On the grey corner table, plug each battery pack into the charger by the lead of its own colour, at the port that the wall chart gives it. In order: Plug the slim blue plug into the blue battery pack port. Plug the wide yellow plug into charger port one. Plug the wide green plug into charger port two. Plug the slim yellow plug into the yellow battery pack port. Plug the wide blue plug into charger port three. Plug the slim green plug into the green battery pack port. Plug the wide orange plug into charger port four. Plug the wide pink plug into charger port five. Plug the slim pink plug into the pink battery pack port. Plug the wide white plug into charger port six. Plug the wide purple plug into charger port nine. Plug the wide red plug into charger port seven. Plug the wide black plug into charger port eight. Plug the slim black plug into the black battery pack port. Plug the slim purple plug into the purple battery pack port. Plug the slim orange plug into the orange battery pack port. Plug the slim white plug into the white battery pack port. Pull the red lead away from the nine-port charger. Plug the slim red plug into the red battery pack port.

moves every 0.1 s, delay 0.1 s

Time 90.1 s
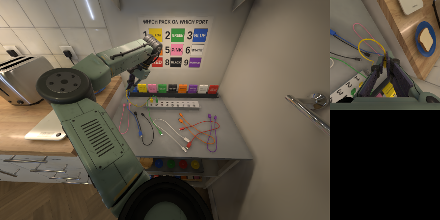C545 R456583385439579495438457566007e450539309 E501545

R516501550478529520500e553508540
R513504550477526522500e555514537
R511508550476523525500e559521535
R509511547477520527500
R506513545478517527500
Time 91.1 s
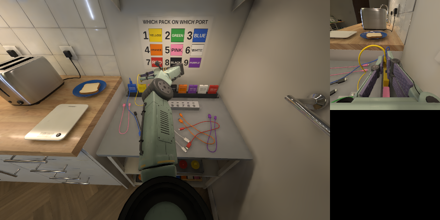C545 R464591421403523503503498600007e495561335 E501545

hold
hold
hold
R500501500
hold
hold
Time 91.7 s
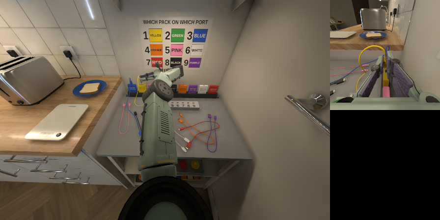C545 R464592422403523503503498600007e495563335 E501545

hold
R501501502
R502503503501501500500
hold
R500502501
hold
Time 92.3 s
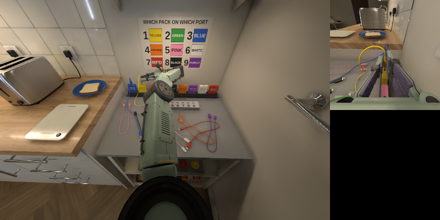C545 R465593422403522504504498600007e496564335 E501545

hold
hold
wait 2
R500501500
hold
R501503500
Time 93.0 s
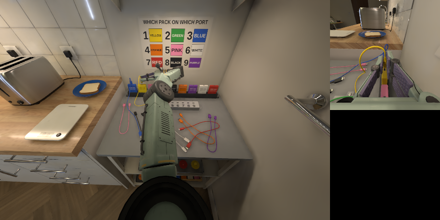C545 R464593422403523504504498600007e496564335 E501545

R501504500
R500505500
R499506500
R500507500
R500508500
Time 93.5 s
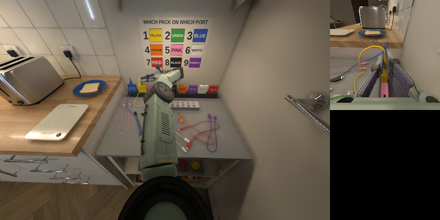C545 R465596423403522504504497600007e496565336 E501545

R500510500
R500513500
R500515501
R500516501
hold
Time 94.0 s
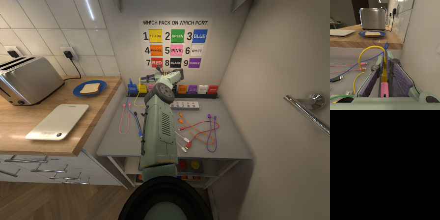C545 R465596423402520505504496600007e497567336 E501545

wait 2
R499515501
hold
R499514501
R500510500
R500506500
R499504501
R500503501
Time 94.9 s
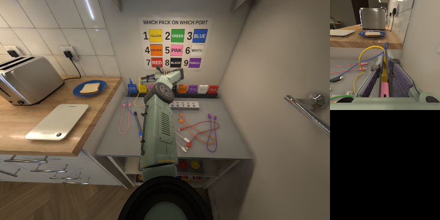C545 R465596423402521504504497600007e496566336 E501545

R500502500
hold
hold
R500500500
R500498500500499499500
